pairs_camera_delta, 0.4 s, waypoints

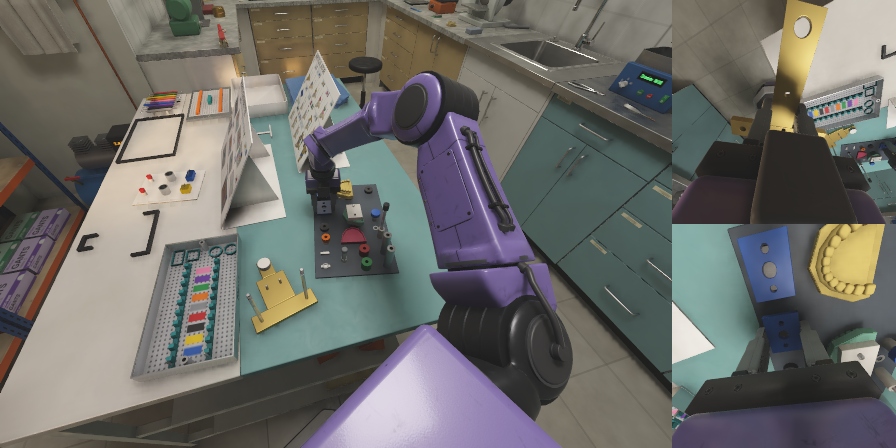R -37 -55 811, 0 66 75, 100 -5 5, 44. L -546 129 265, 0 66 75, 33 -71 62, 34. Base. Head -40 49. Camera 600, 0 -66 -75

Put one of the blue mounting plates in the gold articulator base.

R: position x=-7 y=-20 z=-50 rotation rx=+0.1 ry=+4.6 rz=+5.3 grip=-5 | L: position x=+0 y=+0 z=-1 grip=-8 | base forward=+0 left=+0 turn_left=+0.0 | head pan=+0.1 tilt=+0.0
